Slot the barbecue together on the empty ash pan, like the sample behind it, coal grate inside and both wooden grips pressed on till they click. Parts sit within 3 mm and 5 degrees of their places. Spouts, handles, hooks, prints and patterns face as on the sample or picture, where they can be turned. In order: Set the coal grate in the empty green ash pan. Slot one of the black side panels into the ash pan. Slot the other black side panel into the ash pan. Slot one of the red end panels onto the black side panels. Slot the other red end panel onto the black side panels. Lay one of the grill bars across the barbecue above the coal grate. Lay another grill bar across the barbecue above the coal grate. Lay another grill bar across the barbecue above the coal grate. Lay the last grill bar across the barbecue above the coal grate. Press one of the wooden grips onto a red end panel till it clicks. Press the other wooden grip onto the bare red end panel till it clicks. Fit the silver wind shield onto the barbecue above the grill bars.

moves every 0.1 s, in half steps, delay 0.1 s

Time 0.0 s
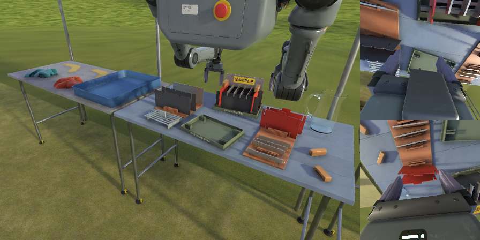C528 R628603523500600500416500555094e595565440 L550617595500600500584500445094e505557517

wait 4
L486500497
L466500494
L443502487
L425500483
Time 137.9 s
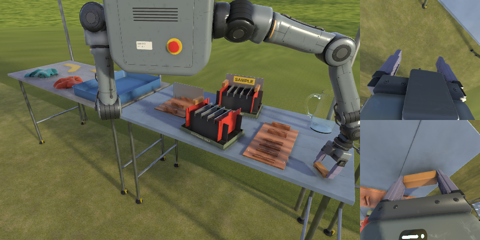C528 R657665445475597498514501401081e630529444 L394641546500600500599500484094e424598462

R471464525509472482500
R471460525507470481500
R470462527507470481500
R472464530509470482500
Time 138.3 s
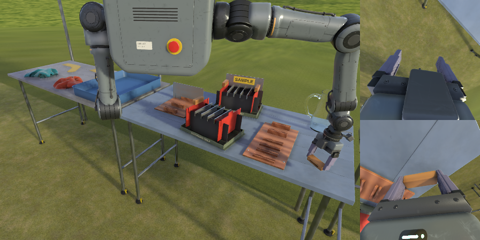C528 R651657451490599500536503407081e630516434 L394641546500600500599500484094e424598462

R470464529509470482500
R468462529509470482500
R466464532509470482500
R463466535509472482500
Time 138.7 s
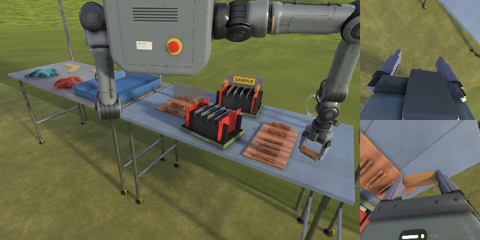C528 R644648457503600506557503418081e628509426 L394641546500600500599500484094e424598462

R461466536509472482500
R463470535514470486500
R464476533518470492500
R464478533521472495500
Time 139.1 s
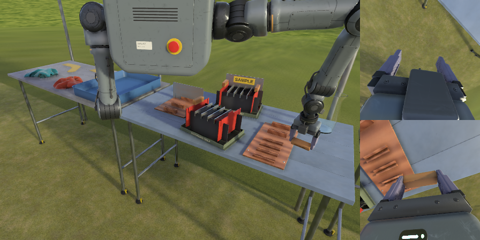C528 R636641465513598516574502433081e626504422 L393641546500600500599500484094e424598462

R463480535521472495500
R461480535521470495500
R458480538522470493500
R455482539522472493500
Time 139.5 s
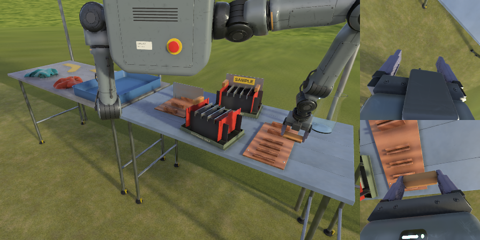C528 R627637473511593534587508452081e625502420 L394641546500600500599500484094e424598462

R455482541521472495500
R454480538521470495500
R455480539523470496500
R453482540523472496500
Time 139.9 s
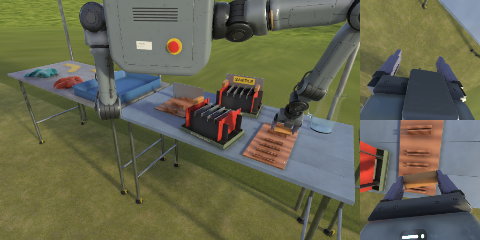C528 R616632482504585553597510476081e625502421 L394641546500600500599500484094e424598462

R453480540521472495500
R452480537521470495500
R452480537521470495500
R454482538521472495500
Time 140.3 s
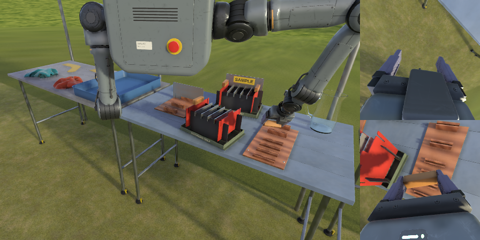C528 R606628490495577564600508497081e627505423 L394641546500600500599500484094e424598462

R454482536521472495500
R456484532521470495500
R459486529521470495500
R456486532520470499500
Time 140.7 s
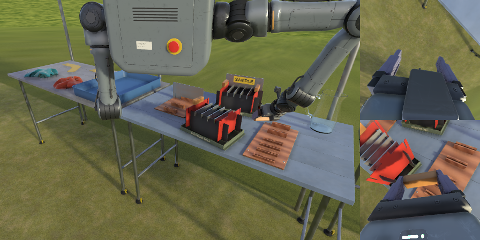C528 R596624497483566573598503520081e628509427 L394641546500600500599500484094e424598462

R451486535520470503500
R445488539519472507500
R442490540518472509500
R443490538517470511500
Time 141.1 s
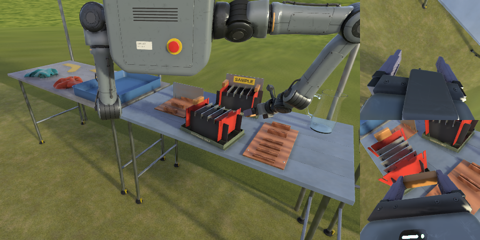C528 R585622505465554576591501541081e629515432 L394641546500600500599500484094e424598462

R445492537517468511500
R449494534517470511500
R448496532517470513500
R450496530517472511500
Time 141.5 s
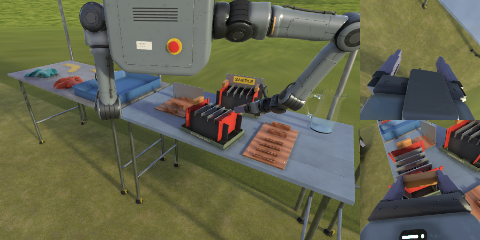C528 R573620513443540572579502562081e630522440 L394641546500600500599500484094e424598462

R458496527515474510500
R471504519511482506500
R483512511506492502500
R492510504
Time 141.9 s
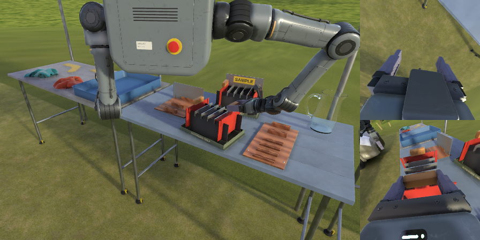C528 R565621518429529564567499574081e630529446 L394641546500600500599500484094e424598462

hold
R503500499500500500500
hold
hold
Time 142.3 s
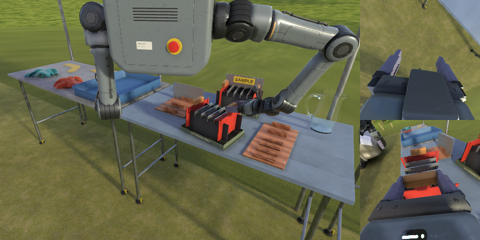C528 R564621518429529564567499574081e630529447 L394641546500600500599500484094e424598462

R500504500
R500510500497498501500
R501512498
R500510500e500506513
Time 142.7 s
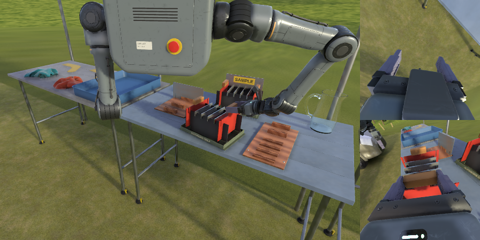C528 R564623518429529564567500575081e629530447 L393641546500600500599500484094e424598462

R500512500
R500512500
R501512498
R501512498
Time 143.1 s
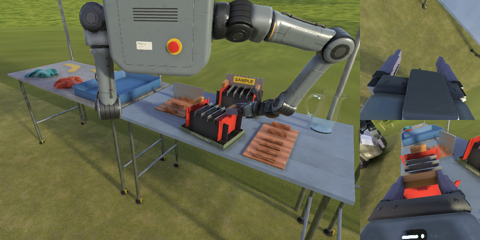C528 R565625518429529564567501575081e629532450 L394641546500600500599500484094e424598462

R500512500
R499510502
R499510502
R499512502
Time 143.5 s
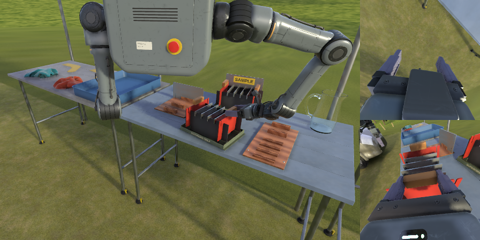C528 R564628518429529563567501575081e629534451 L393641546500600500599500484094e424598462

R500510500
hold
hold
R498514499
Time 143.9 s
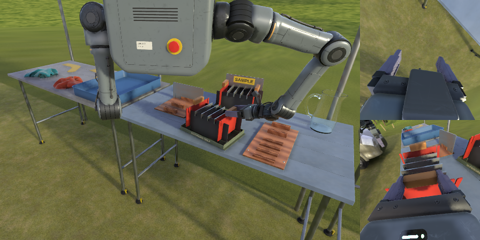C528 R565628518428528564566500575081e629535451 L394641546500600500599500484094e424598462

R497516501
R498516499
R498516499
hold
